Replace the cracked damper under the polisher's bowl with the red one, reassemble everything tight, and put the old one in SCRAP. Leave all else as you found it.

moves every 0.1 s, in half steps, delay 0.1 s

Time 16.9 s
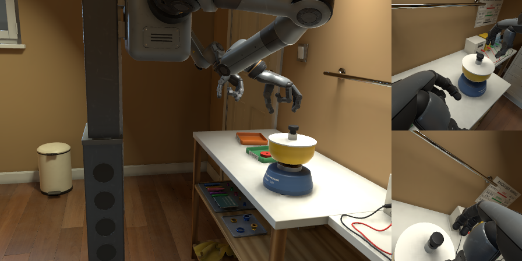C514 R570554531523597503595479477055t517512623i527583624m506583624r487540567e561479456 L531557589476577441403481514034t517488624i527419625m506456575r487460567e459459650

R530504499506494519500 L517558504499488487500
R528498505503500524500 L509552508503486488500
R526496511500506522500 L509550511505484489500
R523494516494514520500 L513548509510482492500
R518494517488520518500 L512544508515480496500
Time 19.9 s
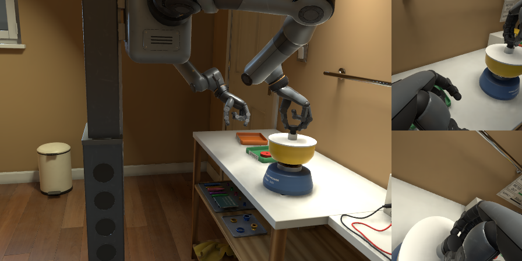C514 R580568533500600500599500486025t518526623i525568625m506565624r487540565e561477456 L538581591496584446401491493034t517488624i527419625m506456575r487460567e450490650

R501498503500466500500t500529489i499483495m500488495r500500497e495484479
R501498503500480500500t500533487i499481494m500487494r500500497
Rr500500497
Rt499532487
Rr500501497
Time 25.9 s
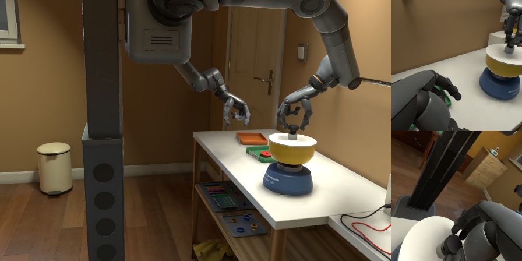C514 R580568534500600499407500536037t517520623i526573625m506573624r487540566e563473472 L538582591496584446401491493034t517488624i527419625m506456575r487460567e450490650

R499498502503608499500
R499500502501606498500
R497500501501606498500
R497498501501608498500
R497498501501608498500
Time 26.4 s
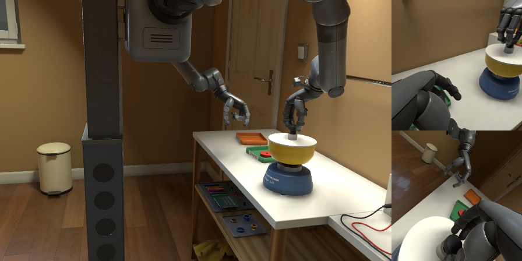C514 R581568534499600499483501598037t517520623i526573625m506573624r487540566e560466450 L538582591496584446401491493034t517488624i527419625m506456575r487460567e450490649

R496498502501606498500
R498496503501608498500e500460524
R499496502499606497500e504492519
R497500498498606496500e508534506
R495500497497606498500t500501500
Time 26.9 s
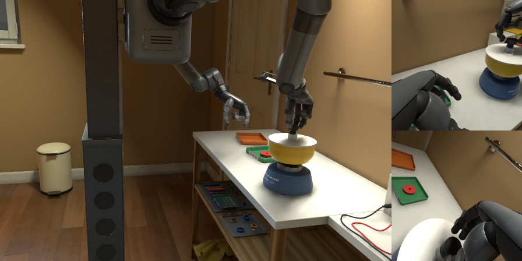C514 R581567534499600501575500566037t517520623i526573625m506573624r487540566e558458450 L538582592497584446401491493034t517488624i527419625m506456575r487460567e450490650

R495500497498606499500
R496500499498604499500e519532564
R494498501496590499500
R495496504496570499500
R496498502497540498500
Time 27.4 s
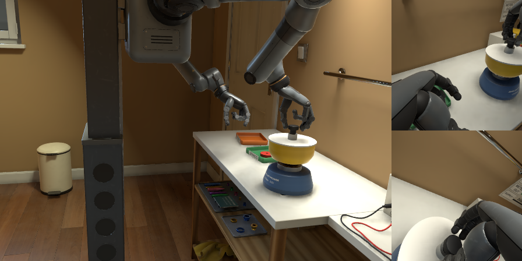C514 R580568534499600501598501479036t517520623i526573625m506573624r487540566e562468461 L538582592496584446401491493034t517488624i527419625m506456575r487460567e450490650

hold
hold
hold
R499498502500498500500t500502500i500497500m500498500
R499498502500496500500t500504500i500495500m500495500
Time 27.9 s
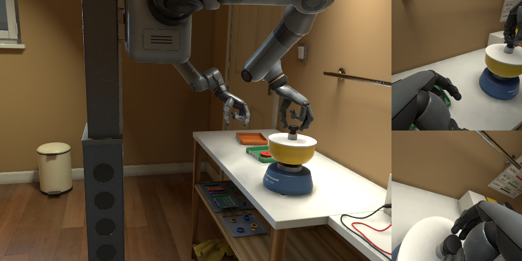C514 R580568533500600500595500468036t517520623i526573625m506573624r487540566e563471465 L538582591496584446401491493034t517488624i527419625m506456575r487460567e450490650

R500500500500494500500t500504500i500495500
R500500500500490500500t500504500i500495500m500495500
R500498500500478500500t500504500i500499500m500495500e498484492
R500498500500462500500t500499500m500495500
R500498500500440500500t500508499i500495499m500497499r500500499
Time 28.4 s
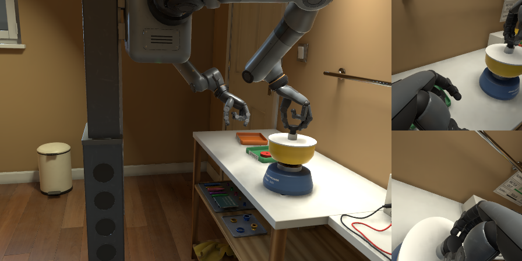C514 R580567534500600500598500481028t517524624i526569625m506567625r487540566e563469464 L538581591496584446401491493034t517488624i527419625m506456575r487460567e450490650

R500498500500420500500t501517496i499490498m500494497r500500497e487474448 L500500500
R500498500502404501500t501519495m500493497
R502498501502396501500t502521494i499490497m500492496r500500497e480470438
R502496501503394499500t502522493i499489497m500491496r500500497
R501498503501392498500t503523493i499488497m500490496
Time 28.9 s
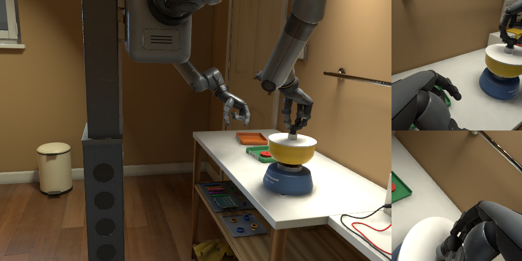C514 R580567534500600500573500568025t517526623i525567625m506566624r487540562e558461448 L538581591496584446401491493034t517488624i527419625m506456575r487460567e450490650

R501498503500392500500r500500497
R501496503500390500500r500500497
R501498503502390501500e511504527
R501498503501392503500i499488496r500501498
R501498503499392502500
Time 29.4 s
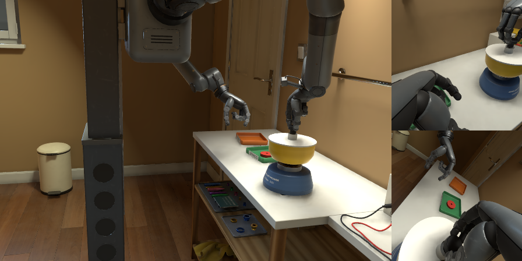C514 R580567534500600500488500599024t517526623i525567625m506566624r487540559e558460449 L538582591496584446401491493034t517488624i527419625m506456575r487460567e450490650

R501498503500392500500
R499498504500392500500r500501499
R498498503500392500500e512538581
R499498502500392500500
R499498502497392501500
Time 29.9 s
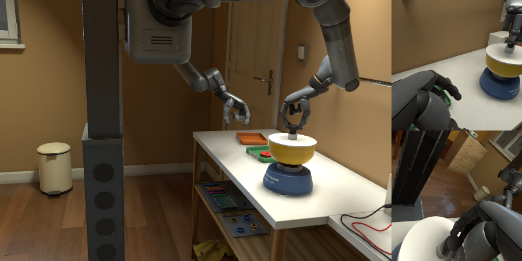C514 R580567534500600501405500532024t517526623i525568625m506566624r487542557e563469472 L538582592496584446401491493034t517488624i527419625m506456575r487460567e450491650

R497498501498390499500e497520585
R497498501498392499500
R498498499500394500500 L499500497
R498498499500392500500
R498498499498390499500
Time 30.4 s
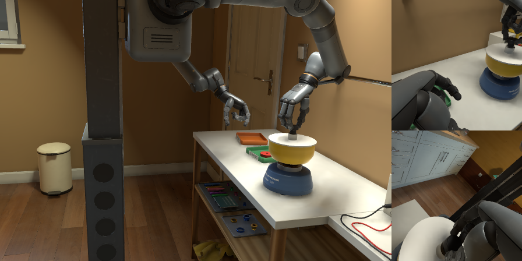C514 R580567534500600501424500434024t517526623i525567624m506566624r487542557e561470492 L538582591496584446401491493034t517488624i527419625m506456575r487460567e450490649

R498498499498392499500
R498498499498392499500
R499498497500394500500
R499498497500410500500
R499498497500430500500
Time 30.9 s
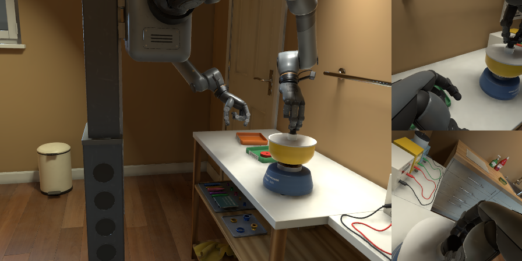C514 R580567534500600500505500400024t517526623i525567624m506566624r487542557e558461499 L538582591496584446401491493034t517488624i527419625m506456575r487460567e450490649

R500498500500460500500 L500500500
hold
hold
Rt501517495i499491498m500493497r500501499
Rt500506499i500497499m500498499r500501500
R500500500500506500500t500499500i500501500m500501500r500499500
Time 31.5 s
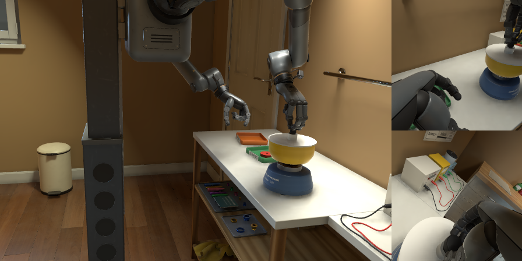C514 R580567534500600500530500405024t517526623i525567624m506566624r487542557e557456500 L539582591496584446401491493034t517488624i527419625m506456575r487460567e450490649

R499500497500512500500t500499500i500501500m500501500r500499501
R498500499500526500500t500498500i500502500m500502500
R500500500500542500500t501498500i500502500m500502500
R500502500500564500500t501497500i500504500m500504500
R500502500500584500500
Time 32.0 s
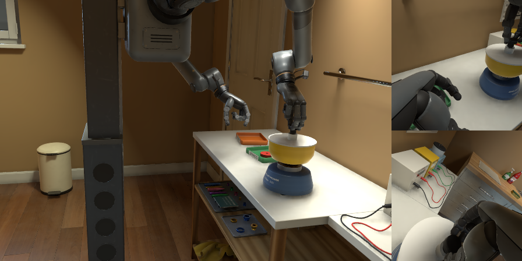C514 R580567533500600500511500401030t517523624i526570625m506569624r487542557e558459499 L538582591496584446401491493034t517488624i527419625m506456575r487460567e450490649

R500500500500598500500t500498500i500502500m500503500r500499502e511546481
R501500498502604501500m500502500r500499505
R501500498502606501500t499500500r500499505
R500500500500608500500r500499506e514528454
R500500500500606500500r500500505
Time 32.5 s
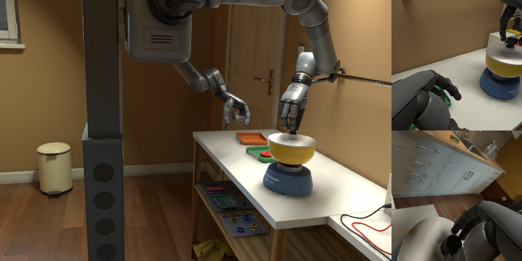C514 R580567534500600500427500431036t517520624i526573625m506573624r487541562e561471492 L538582592496584446401491493034t517488624i527419625m506456575r487460567e450490650

R500500500502606501500
R500500500503608499500
R500500500503608499500e506486410
R498500499502606501500
R498500499502606501500
